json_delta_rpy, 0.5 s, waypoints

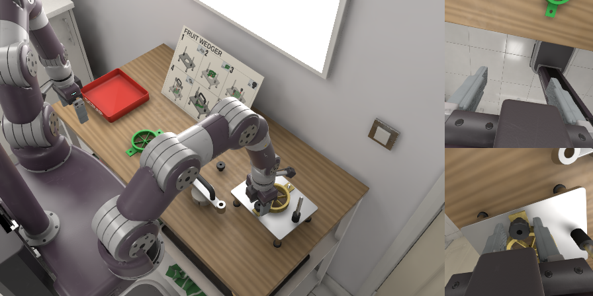R 473 -205 1016, 0 0 -100, 23 97 0, 44. L 239 399 1155, 0 1 -100, 0 -100 -1, 94. Base. Camera -82 -601 2129, 44 45 -78, 71 -70 0

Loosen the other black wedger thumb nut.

{"right": {"position": {"x": 0.3, "y": -0.4, "z": -0.6}, "rotation": {"roll": 0.4, "pitch": -0.2, "yaw": -33.6}}, "left": {"position": {"x": -0.1, "y": 0.0, "z": 0.0}}, "base": {"forward": 0.2, "left": -0.2, "turn_left": 0.0}}
